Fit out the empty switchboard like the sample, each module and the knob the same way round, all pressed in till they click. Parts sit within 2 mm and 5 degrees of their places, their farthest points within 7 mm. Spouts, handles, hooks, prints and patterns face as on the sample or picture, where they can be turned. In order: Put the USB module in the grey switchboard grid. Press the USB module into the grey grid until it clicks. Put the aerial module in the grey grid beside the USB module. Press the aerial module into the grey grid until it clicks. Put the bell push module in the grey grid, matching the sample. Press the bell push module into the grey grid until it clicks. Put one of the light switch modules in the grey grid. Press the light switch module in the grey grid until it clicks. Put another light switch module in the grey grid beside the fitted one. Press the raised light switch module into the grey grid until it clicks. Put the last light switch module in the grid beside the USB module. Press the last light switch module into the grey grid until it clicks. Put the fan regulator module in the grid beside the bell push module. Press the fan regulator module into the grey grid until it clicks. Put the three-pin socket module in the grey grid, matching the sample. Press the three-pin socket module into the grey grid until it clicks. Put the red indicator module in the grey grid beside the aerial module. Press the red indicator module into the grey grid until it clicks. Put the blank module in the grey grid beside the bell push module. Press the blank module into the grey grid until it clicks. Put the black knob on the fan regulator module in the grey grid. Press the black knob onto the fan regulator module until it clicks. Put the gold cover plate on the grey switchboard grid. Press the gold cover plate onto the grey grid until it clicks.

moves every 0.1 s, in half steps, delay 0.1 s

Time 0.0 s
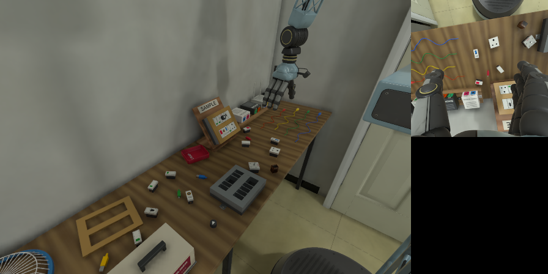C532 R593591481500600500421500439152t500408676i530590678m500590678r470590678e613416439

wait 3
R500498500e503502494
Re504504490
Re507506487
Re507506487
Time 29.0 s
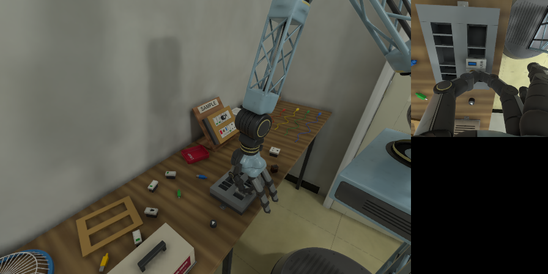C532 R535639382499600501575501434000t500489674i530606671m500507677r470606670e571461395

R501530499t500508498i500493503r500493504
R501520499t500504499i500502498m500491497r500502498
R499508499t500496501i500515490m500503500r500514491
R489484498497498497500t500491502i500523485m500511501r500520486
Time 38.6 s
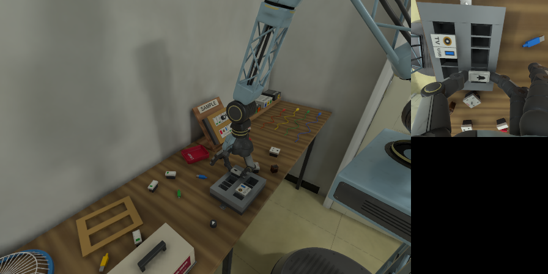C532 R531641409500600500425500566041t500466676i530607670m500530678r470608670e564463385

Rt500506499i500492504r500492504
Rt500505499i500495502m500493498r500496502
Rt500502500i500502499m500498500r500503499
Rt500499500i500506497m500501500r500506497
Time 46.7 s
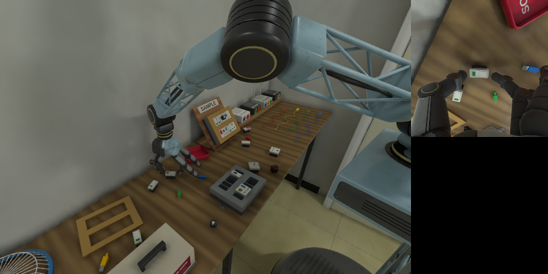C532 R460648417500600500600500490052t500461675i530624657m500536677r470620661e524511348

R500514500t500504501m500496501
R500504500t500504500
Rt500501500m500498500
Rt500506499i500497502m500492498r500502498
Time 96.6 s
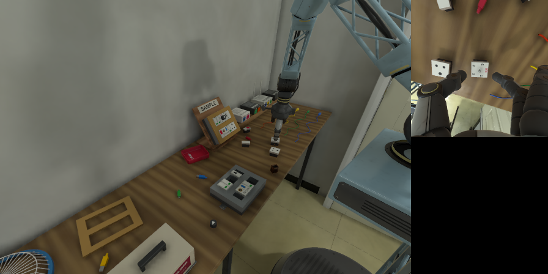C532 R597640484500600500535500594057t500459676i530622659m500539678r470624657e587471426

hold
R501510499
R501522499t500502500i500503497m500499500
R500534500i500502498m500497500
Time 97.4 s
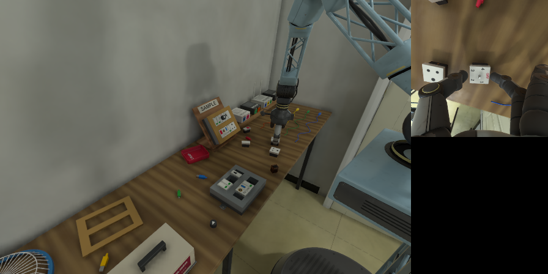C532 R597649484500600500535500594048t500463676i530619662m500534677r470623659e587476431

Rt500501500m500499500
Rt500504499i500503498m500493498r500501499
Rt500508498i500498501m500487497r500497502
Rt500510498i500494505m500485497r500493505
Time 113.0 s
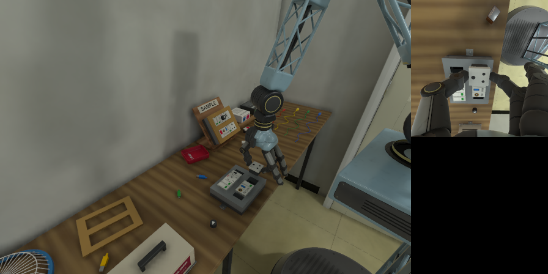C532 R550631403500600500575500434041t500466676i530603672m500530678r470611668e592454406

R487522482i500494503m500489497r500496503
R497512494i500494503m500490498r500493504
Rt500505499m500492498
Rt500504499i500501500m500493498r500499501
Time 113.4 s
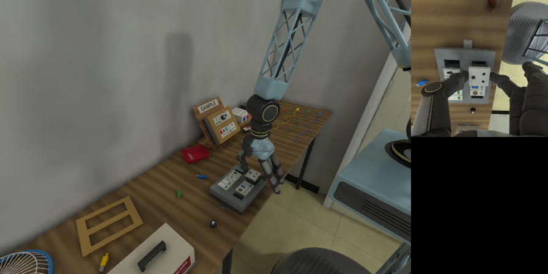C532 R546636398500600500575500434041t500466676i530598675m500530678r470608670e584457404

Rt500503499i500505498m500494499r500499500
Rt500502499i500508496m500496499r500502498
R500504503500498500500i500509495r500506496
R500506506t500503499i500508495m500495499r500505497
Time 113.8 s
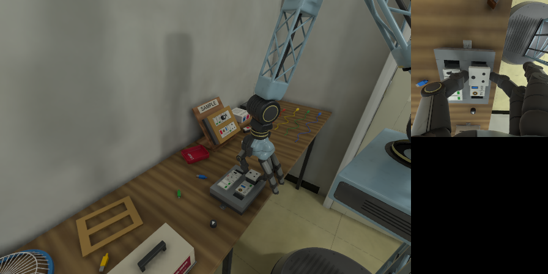C532 R547636398500600500575500434042t500465676i530602673m500530678r470605672e584457404

R499510504500498500500t500505499i500503498m500492498r500499500
R499510501t500507499i500496502m500490498
R500512500i500492504r500494503
R500512500t500506499i500492505r500492505
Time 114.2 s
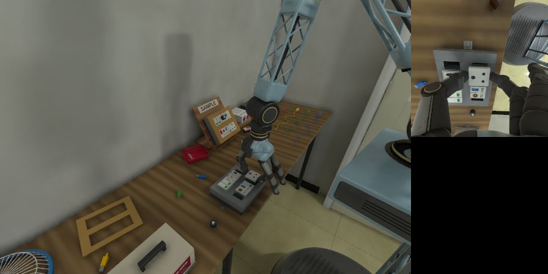C532 R546638399500600500576500435041t500466676i530607670m500530678r470607670e582458404

R500512500t500505499m500492498
R500510500t500503499i500499500m500494498r500498501
R500506500i500505497m500495499r500504497
Rt500502500i500509495m500496499r500509495
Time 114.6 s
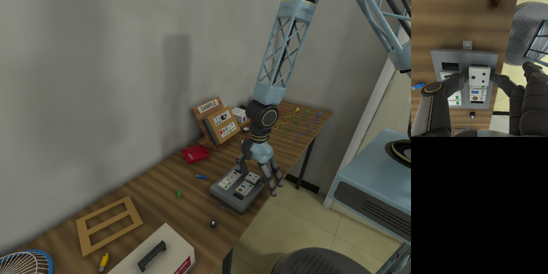C532 R546640399500600500576500435041t500466676i530599674m500530678r470600674e579460404

Ri500510494r500510494
Rt500503499m500495498
Rt500502499i500502498m500496499r500502499
Rt500501500i500498501m500499500r500498501
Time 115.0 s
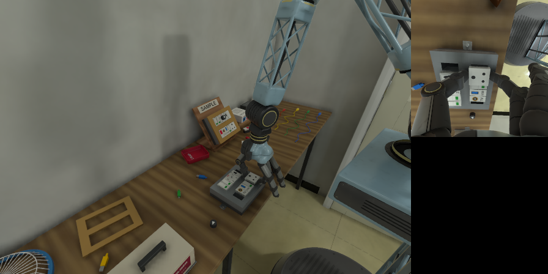C532 R547640399500600500576500435042t500465676i530609668m500531678r470610668e579460404

Rt500499500i500497503m500500501r500496502
Rm500501500r500497502
Rt500499500
Rt500498500m500501500
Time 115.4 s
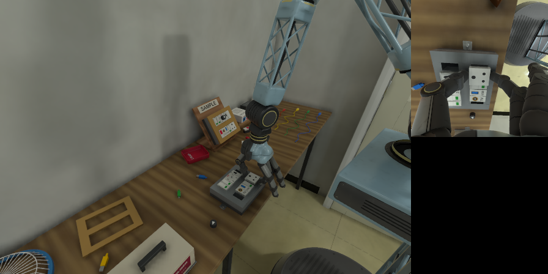C532 R546640399500600500576500435044t500464676i530608670m500532679r470607670e579460404

Rt500497500i500499500m500503500
Rt500497500i500504497m500504500r500504498
Rt500498500i500510493r500510493
Ri500513490r500512491
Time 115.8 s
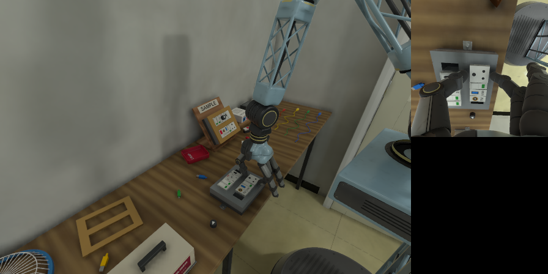C532 R546640399500600500576500435049t500462676i530607670m500534679r470608669e579460404

R500498500i500512491r500511492
R500488500i500508493r500508493
R500476500t500502500i500506495m500497500r500505496
R501474501t500505500i500502498m500494500
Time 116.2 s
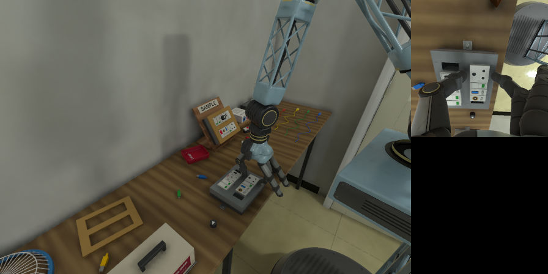C532 R546639399500600500576500435051t500461676i530623659m500536679r470622659e580459404

R503478500t500505500
R500484500t500505500m500494500
R500488500t500505500m500494500r500502498
R501492499t500505500m500494500
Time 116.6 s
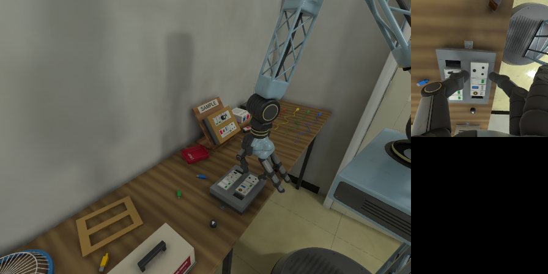C532 R547635399500600500576500435041t500466676i530623659m500530679r470623659e586456404

R503492497t500505500m500494500
R503494497t500505500m500494500
R501494499t500505500m500494500
R501496499t500505500m500494500
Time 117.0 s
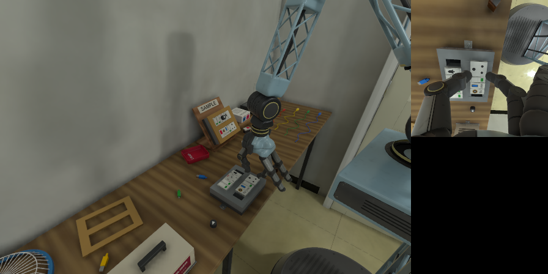C532 R547633398500600500576500435028t500472676i530622659m500523679r470622659e587455404

R503498497t500505500m500494500
R504500496t500505500m500494500
R504502496t500505500m500494500
R503504497t500505500m500494499
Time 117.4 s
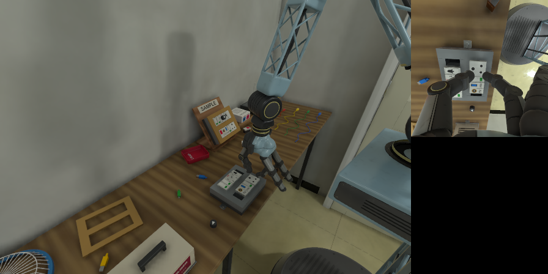C532 R547632398500600500576500435015t500477676i530622659m500516679r470622659e588455404

R503506497t500505500m500494499
R501506499t500505500m500495500
R501508499t500505500m500496500
R501510499t500505500
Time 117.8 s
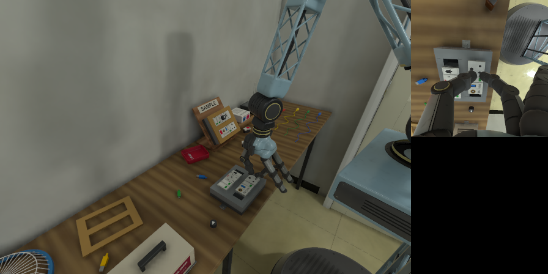C532 R548634397500600500576500435003t500483676i530622659m500509678r470622659e587455403

R501512499t500505500
R501516499t500505500
R500520500t500503499i500502498m500496498r500502498
R500522500t500503498i500499501m500494497r500499500
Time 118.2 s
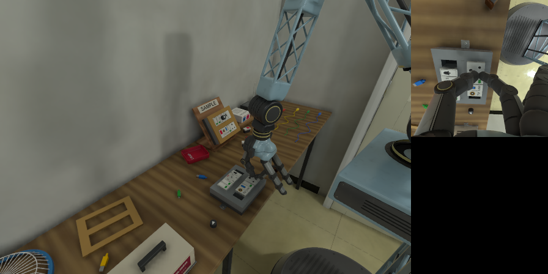C532 R548636397500600500576500435000t500487676i530622659m500508679r470622659e583457403

R501520501t500503498i500497502r500498502
R501520499i500497503r500498502
R501526499t500506498i500497502m500490496
R501530499t500509497i500492506m500485494r500497502
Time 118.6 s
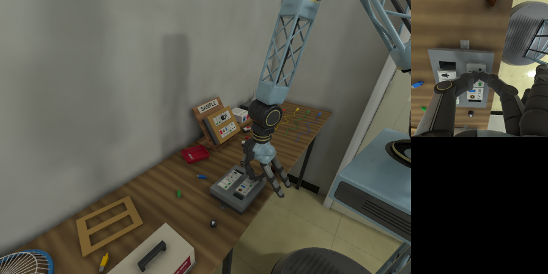C532 R548639397499600500576500435000t500488675i530619662m500507678r470618663e579458402

R501534499m500484494r500494505
R501538499i500492505r500493505
R501540499i500492505r500492505
Ri500492505r500494504
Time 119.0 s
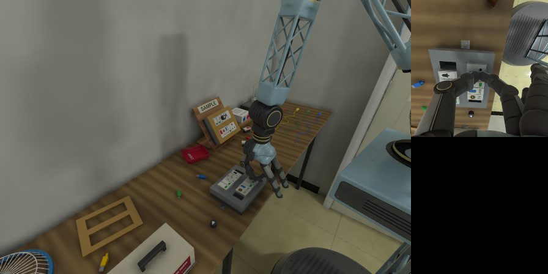C532 R548639397499600501576502435000t500489674i530611668m500507677r470613667e578458400

Ri500492505r500493504
Ri500492504r500493504
hold
R501538499m500485495r500497502
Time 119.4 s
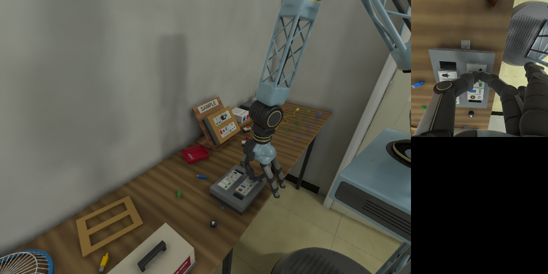C532 R548639397498600501576502435000t500489674i530601674m500507677r470604672e578458400

R501528499t500504499i500506497m500491497r500504497
R504514501t500496501i500518489m500503500r500514491
R505488513497502497500t500491502i500523485m500511501r500520486e526494519
R507462528497506497500t500496502m500506501e554478521
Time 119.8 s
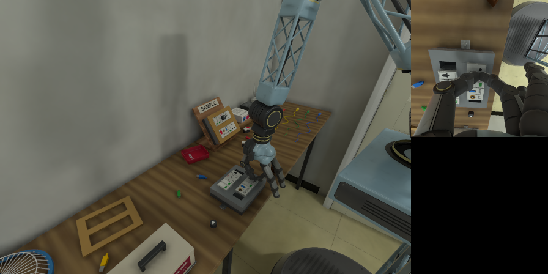C532 R548639397499600501576501435000t500489674i530606671m500507677r470607670e579458401

R507454545496506502500t500495501i500510492m500506501r500511491e568474530
R510468556494506503500t500494501m500506501e567486543
R509480561494508503500t500491500m500509500e564496552
R508484562496508504500t500489500m500511500r500501499
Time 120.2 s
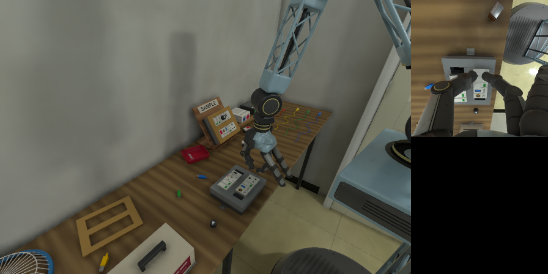C532 R549632406498600498573500432011t500482676i530624658m500516678r470624658e591454406

R509488566495510506500
R511496570493514507500
R511498573492516509500
R512498572493514510500
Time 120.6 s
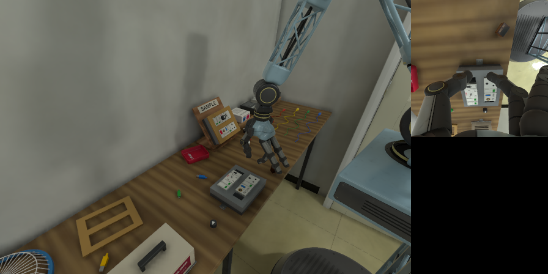C532 R551629419495600495568500426032t500472676i530624658m500527678r470625657e605456418

R512500572493512510500
R511502570492512512500
R511502573492512512500
R511500579491512513500
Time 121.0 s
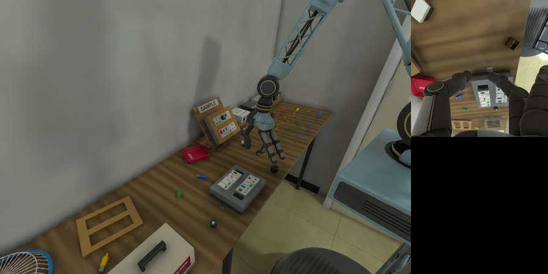C532 R553629434487599490560500420033t500471676i530624658m500527678r470625657e620461430

R513502583491512513500
R516502589491514516500
R516502597491516519500
R516502608491518519500
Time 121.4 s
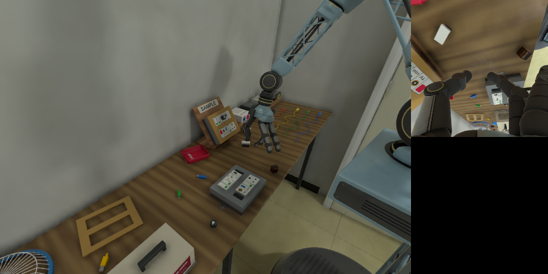C532 R556629452477596485553499415033t500471676i530624658m500527678r470625657e639470442

R518504618491518519500
R518502621492520517500
R518502621493520516500e593584538
R517502620496520513500e583584534
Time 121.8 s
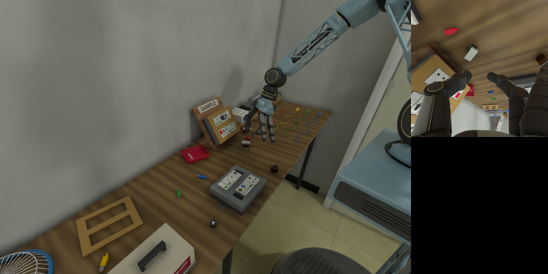C532 R559629476463591482541499409033t500471676i530624658m500527678r470625657e660485453

R517502617499520510500e569582529
R515502613500520506500e556578525
R512508596501516501500e532566522
R510518580503514500500
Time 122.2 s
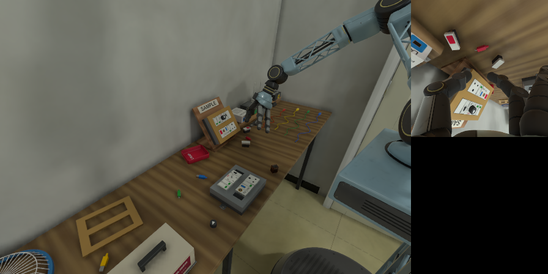C532 R562629501454588486528499404033t500471676i530624657m500527678r470625657e675503459

R505534559
R504546545
R504546528
R500534514
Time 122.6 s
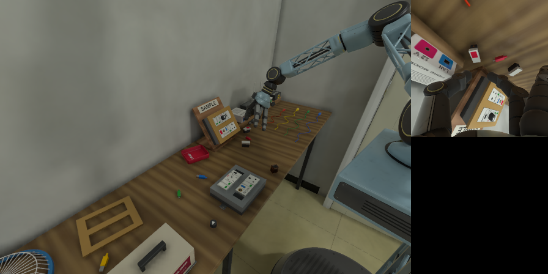C532 R564636515454588489522499402033t500471676i530624658m500527678r470625657e675513464

R500516503
R500506500
hold
hold
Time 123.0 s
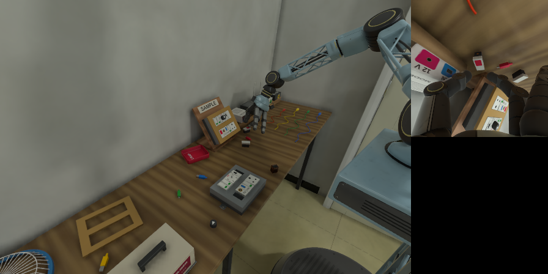C532 R565640517453588489522500402033t500471676i530624657m500527678r470625657e675517465

R499510499500502500500
R497522500500504500500t500502500m500499500
R496532499500506500500m500497499r500499501
R496536499t500505499i500498502m500492498r500495504
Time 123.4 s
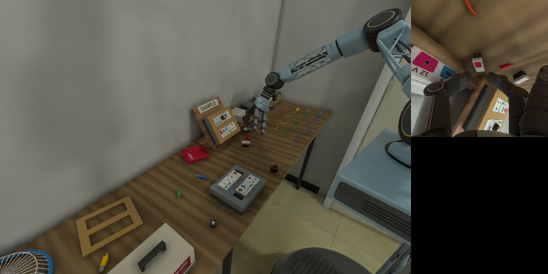C532 R564642517453588490520500402033t500471676i530624657m500527678r470625657e674518466

R499534499t500502500i500500499m500498500r500499500
R500528500t500504500m500497501r500501499
R500516500t500504500i500502498m500498501
R500504500t500504500m500496500
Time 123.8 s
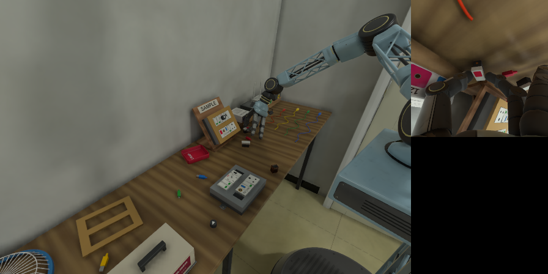C532 R564649517453588491519500402025t500474675i530621660m500523678r470623658e673522467

Rt500502500i500504496m500497499
Rt500505498i500500499m500491497r500495505
Rt500508497i500496503m500486495r500493506
Ri500494505r500493506
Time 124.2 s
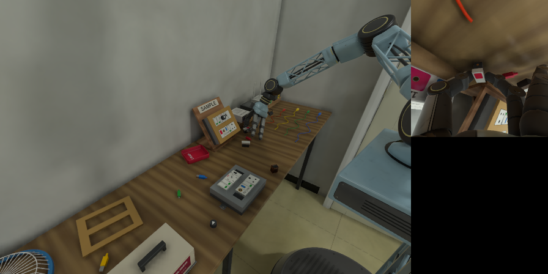C532 R564650517453588491519500402020t500477676i530619662m500521678r470624658e673522467

R500498500t500509497i500495504m500486495r500492506
R500490500i500496503r500492506
R501478499r500492506
R508462491500502500500i500497502r500492505
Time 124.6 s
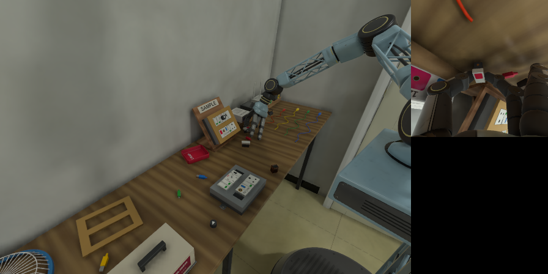C532 R564649517453588491519500402018t500478675i530612668m500520677r470614666e673522467

R519448480500504500500r500492505
R541448459500510500500
R562458440500514500500i500499501r500494503
R575476425499516501500
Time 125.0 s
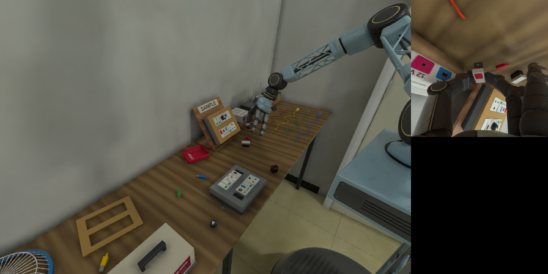C532 R568640513453588493515500401018t500478675i530608670m500520677r470605672e677511462

R581490419499518501500
R581500419497518500500r500496502
R577502424499518499500
R566514435499514499500r500496502
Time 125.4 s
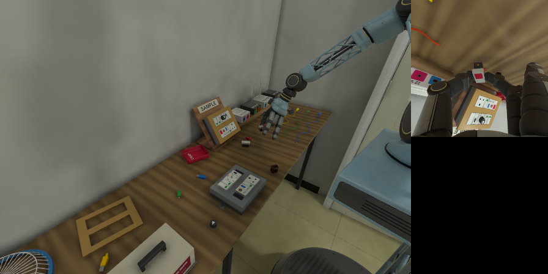C532 R585637497452588499502500400018t500478675i530606671m500520677r470600674e689497451

R551526449500510500500
R537542463
R523548475
R514542485
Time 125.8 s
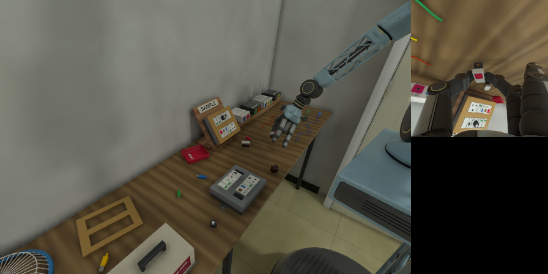C532 R596642486452588504494501400018t500478675i530606672m500520677r470596676e694492445

R507528493
R504512496499500499500
hold
hold
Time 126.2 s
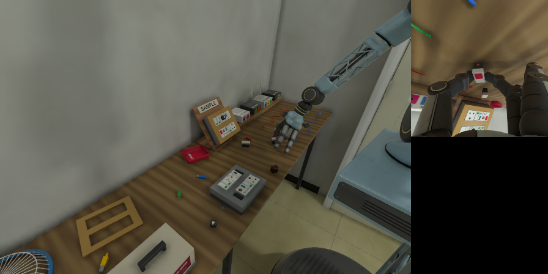C532 R598648484452588503494500400018t500478675i530606672m500520677r470596676e694496447

hold
R500504500
R500508500
R500510500
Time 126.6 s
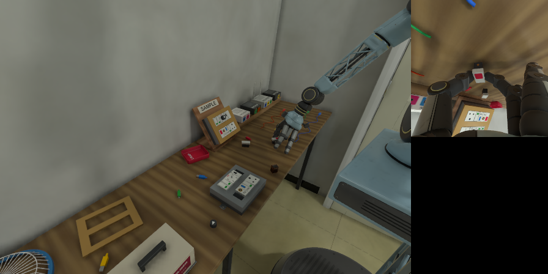C532 R598649484452588503494500400018t500478675i530606672m500520677r470596676e694496448

R500508500
hold
hold
hold
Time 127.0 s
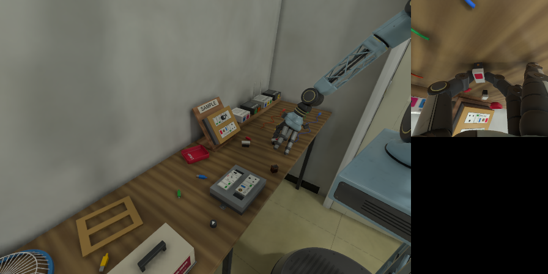C532 R598650484452588503494500400018t500478675i530606672m500520677r470596676e694497448

Rt500504499m500493498
Rt500501500i500501500m500499500
Rt500499500m500501500
hold
Rt500499500i500500501m500500499
Rt500499500i500500501m500501500
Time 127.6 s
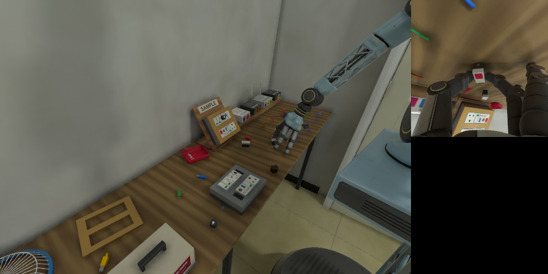C532 R598650484452588503494500400021t500477675i530606671m500521678r470596676e694497448

Rt500496500i500499501m500504500
Rt500496500
Ri500504497r500505497
Ri500511492r500516491
